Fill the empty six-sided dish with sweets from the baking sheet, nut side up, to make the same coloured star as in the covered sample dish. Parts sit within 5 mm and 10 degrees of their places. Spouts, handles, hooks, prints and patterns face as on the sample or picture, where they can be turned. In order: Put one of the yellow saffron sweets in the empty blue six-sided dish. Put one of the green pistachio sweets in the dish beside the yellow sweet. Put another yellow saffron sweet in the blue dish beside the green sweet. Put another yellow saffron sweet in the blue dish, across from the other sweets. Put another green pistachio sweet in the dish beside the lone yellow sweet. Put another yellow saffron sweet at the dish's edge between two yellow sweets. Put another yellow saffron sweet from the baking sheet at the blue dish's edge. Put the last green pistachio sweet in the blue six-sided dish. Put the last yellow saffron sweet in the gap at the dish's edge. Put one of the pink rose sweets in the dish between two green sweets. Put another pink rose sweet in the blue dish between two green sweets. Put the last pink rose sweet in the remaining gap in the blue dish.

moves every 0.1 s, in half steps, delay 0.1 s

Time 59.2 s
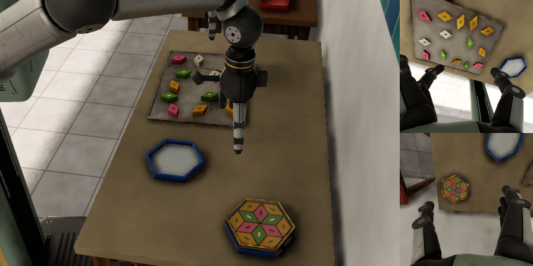C541 R523664442499600500497500600126t500425645i523574647m500574647r477574647e457574407 L510672569499600501513501401087t500557646i523397629m500452647r477397629e446577602

R531498407 L528554495500494500500t500492499m500511500e541546489
R531498407 L528556497500492500500t500491500m500512500
R527500421e510524491 L528554497501492498500t500491500m500505500
R519498437e513524495 L528554495501492498500t500491500m500505500e536552486
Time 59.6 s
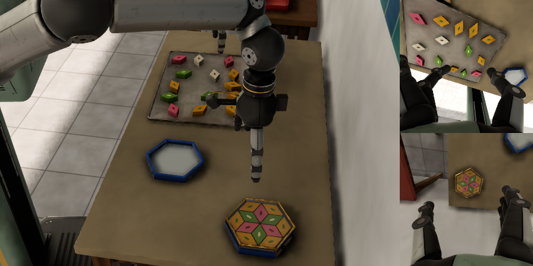C541 R530664422499600500497500600126t500425645i523574647m500574647r477574647e458577403 L516684568499600501519501402067t500548645i523397629m500464647r477397629e454586599

R510498460 L528554495500494500500t500491500m500503500e535554485
R507498478 L526554497500494500500t500491500
L528554497499492498500t500499500m500501500
R498498499 L528554497501492498500t500494499i500502502m500512497r500502502e531548475
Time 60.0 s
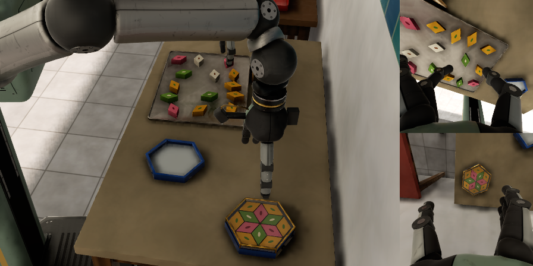C541 R533664416499600500497500600126t500425645i523574647m500574647r477574647e458578403 L523697567499600501524501403056t500540645i523397629m500466647r477397629e460595596

L528552497501492498500t500499500i500500501m500501500r500500501e531556475
L528554495499492498500t500495500m500499500
L522556496500494500500
L518554497500496500500
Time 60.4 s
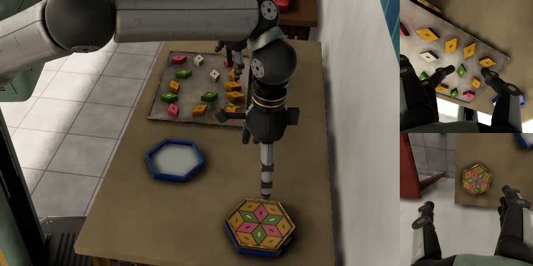C541 R533664416499600499497501600126t500425645i523574647m500574647r477574647e458578403 L529709566499600502529502404051t500537645i523399630m500468646r477399630e466606591

L510550497i500498498r500498498e516546481
L504544499499498498500e512550489
L501536502
L499528502
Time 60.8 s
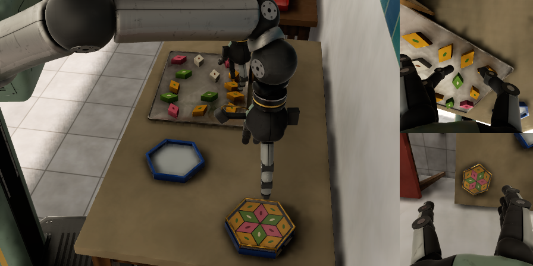C541 R533664416499600499497501600126t500425645i523574647m500574647r477574647e458578403 L531719565499600501530502405050t500535645i523399631m500467646r477399631e468614589

L498520501
L498510499
hold
hold
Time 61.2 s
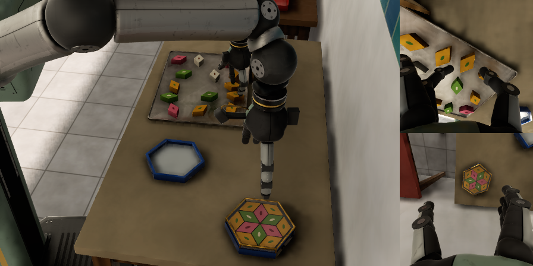C541 R533664416499600499497501600126t500425645i523574647m500574647r477574647e458578403 L531722565499600501530502405050t500535645i523399631m500467646r477399631e468616588

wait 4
R494498500 L496498501
hold
R496496501 L496496501
hold
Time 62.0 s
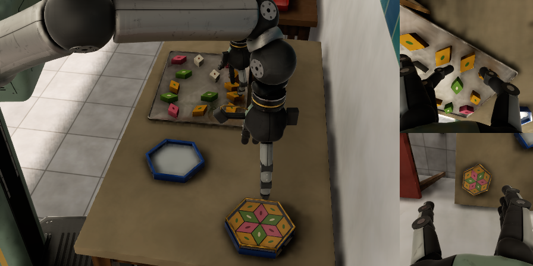C541 R532664416499600499497501600126t500425645i523574647m500574647r477574647e458578402 L531722566499600501530502405050t500535645i523399631m500467646r477399631e468616589

hold
L496518499500502500500t500496500i500498498m500503500r500498498
L493534496t500493500m500507500
L495534497502502499500t500490500m500510500
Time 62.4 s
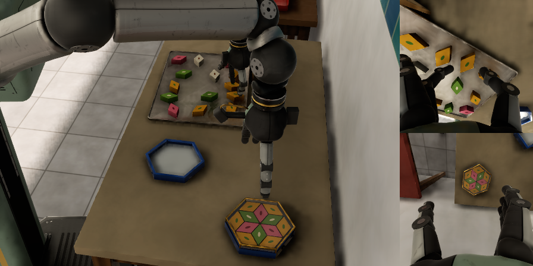C541 R532663416499600499497501600126t500425645i523574647m500574647r477574647e458578402 L530725565499600501530502405048t500534645i523399631m500469646r477399631e469618588

L498520499t500488500i500498498m500512500r500498498
L498510501t500488500m500511500
Lt500496499i500499499m500504499r500499499
L496500501t500496498i500501501m500507497r500501501
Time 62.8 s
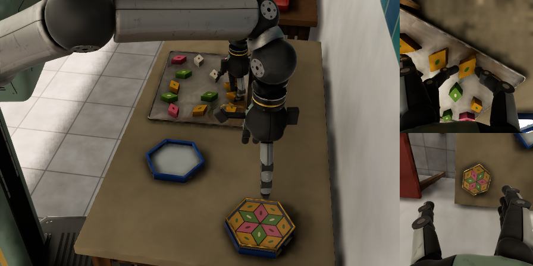C541 R532663416499600499497501600126t500425645i523574647m500574647r477574647e458578402 L531729565499600502529502404028t500524646i523400631m500478647r477400631e469620587

Li500504503m500507497r500504503
Lt500493499i500505504m500509498r500505504
Lt500493499i500505504r500505504
Li500505504r500505504
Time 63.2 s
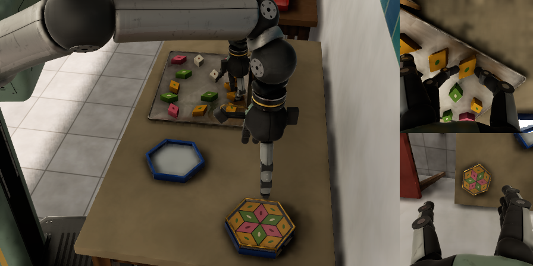C541 R532663416499600499497501600126t500425645i523574647m500574647r477574647e458578402 L530729565499600502529502404027t500524645i523405635m500479646r477405635e469620587

hold
L496496501i500502501r500502501
L496478501
L498456499
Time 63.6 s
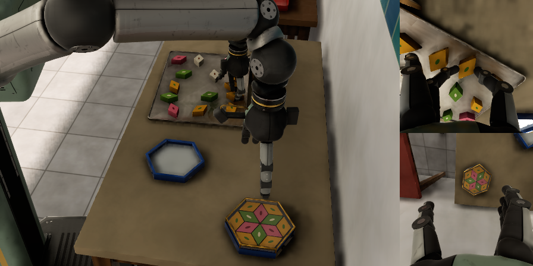C541 R532663416499600499497501600126t500425645i523574647m500574647r477574647e458578402 L530727565499600502529502404027t500523645i523410639m500478647r477410639e469619588

L496446491498494501500
L489452482500486500500
L483466467500476500500
L477482452500468500500
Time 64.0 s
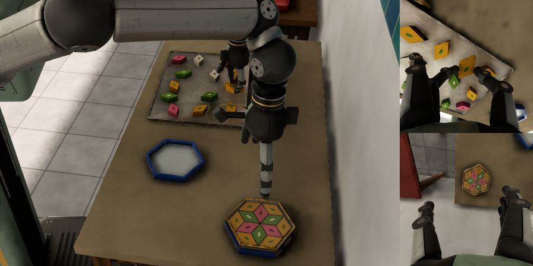C541 R532663416499600499497501600126t500425645i523574647m500574647r477574647e458578402 L529718561499600502539502408027t500523645i523412641m500478647r477412641e468614589

L471492437500462500500
L467496430500462500500
L464498425498462501500
L464500427498462501500
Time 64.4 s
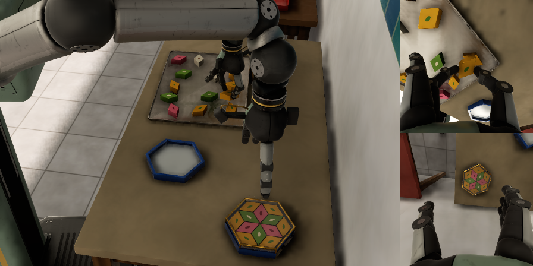C541 R532663416499600499497501600126t500425645i523574647m500574647r477574647e458578402 L523717546499600501563502422027t500523645i523412641m500478647r477412641e469615587

L466500426500462500500e512506468
L466498426500462500500e514494457
L467498428500462500500e513498455
L466498426500462500500e513496453
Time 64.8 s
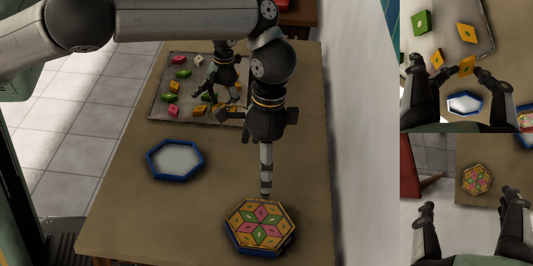C541 R532663416499600499497501600126t500425645i523574647m500574647r477574647e458578402 L516717530499600501582502443027t500523645i523413641m500478647r477413641e471615580

L464500427498462501500e511498456
L466498426498462501500e511504454
L466498426498462501500e510508452
L466498426500462500500e509496446
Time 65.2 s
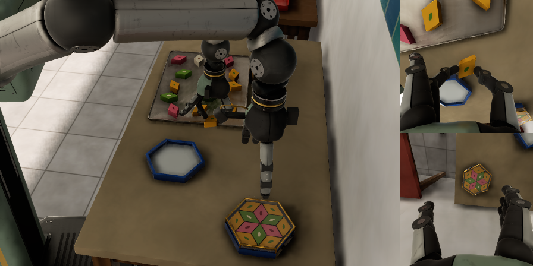C541 R532663416499600499497501600126t500425645i523574647m500574647r477574647e458578402 L509717514498600500595502468027t500523645i523413641m500478647r477413641e473615571

L467498428500462500500e508502442
L464498427500462500500e506510445
L467498428498462501500e503498441
L467500430500462500500e502496444
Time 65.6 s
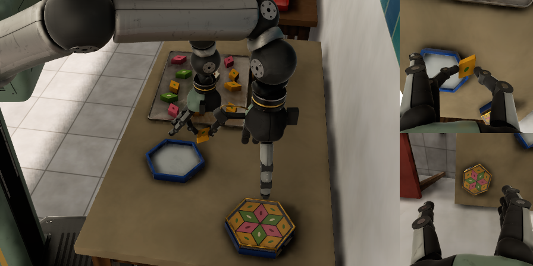C541 R532664416499600499497501600126t500425645i523574647m500574647r477574647e458578402 L502717498498600500600502496027t500523645i523413641m500478647r477413641e475615559

L472500441499462498500
L476502455499462498500
L484504471498464501500e500508475
L490510484498468501500e499498480
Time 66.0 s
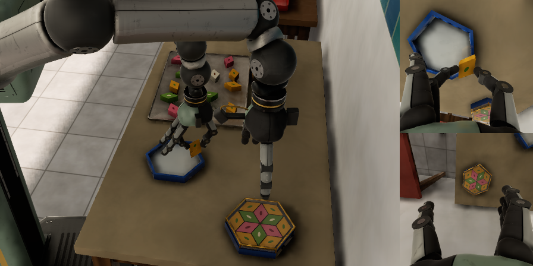C541 R532663416499600499497501600126t500425645i523574647m500574647r477574647e458578403 L497718487498600500597502524027t500523645i523413641m500478647r477413641e475616551

L495510495500478500500
L496508499500486500500
hold
L499502502
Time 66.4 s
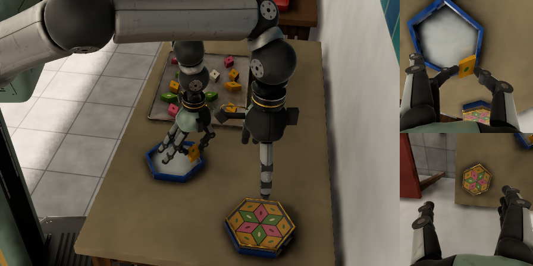C541 R532663416499600499497501600126t500425645i523574647m500574647r477574647e458578403 L497720486498600499593502536027t500523645i523413641m500478647r477413641e475617550

hold
hold
hold
L497504505500498500500
L497510505
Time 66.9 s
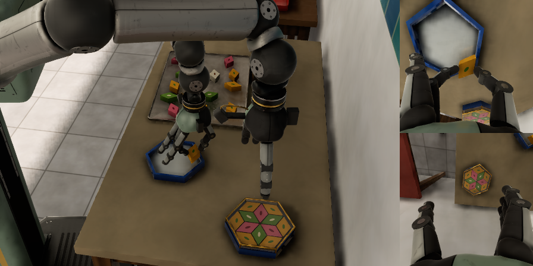C541 R532663416499600499497501600126t500425645i523574647m500574647r477574647e458578403 L497720486498600499593502536027t500523645i523413641m500478647r477413641e475617550

L499518504
L499522502
L502522501
L504514501
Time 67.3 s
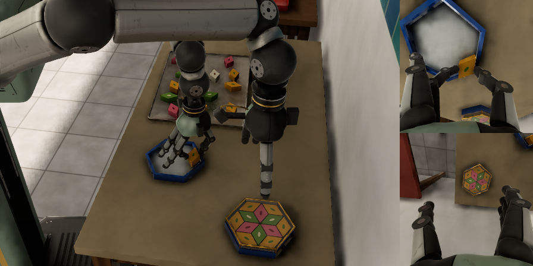C541 R532663416499600499497501600126t500425645i523574647m500574647r477574647e458578403 L497725486498600499593502536027t500523645i523413641m500478647r477413641e475620549

L502506501
L499502502
hold
hold
